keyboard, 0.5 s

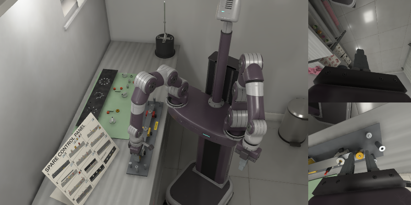R -134 1420 1047, 0 100 1, -30 1 -95, 34. L 351 1166 793, -14 98 -17, 78 0 -63, 0. Base. Camera 2309, -2 69 72, 100 3 0

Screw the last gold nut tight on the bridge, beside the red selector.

R> a24 r42 w67 q4 z5 L> d1
